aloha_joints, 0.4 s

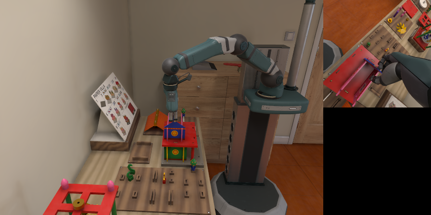R joints 61 48 59 73 -60, 328 -536 251, -60 1 -80, 80 -2 -60, 10, tips 16 40 124, 23 64 94, 5 66 98. Torso joints 636. Base. Camera 1347 -526 745, -91 -6 -42, -6 100 -1
[1.071, 0.837, 1.021, 1.280, -1.054, 0.10, 0.016, 0.040, 0.124, 0.023, 0.064, 0.094, 0.005, 0.066, 0.098, 0.636, 0.000, 0.000, 0.000]

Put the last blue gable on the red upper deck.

[1.209, 0.783, 1.141, 1.220, -0.896, 0.10, 0.016, 0.041, 0.124, 0.023, 0.063, 0.094, 0.005, 0.066, 0.099, 0.636, 0.000, 0.000, 0.000]
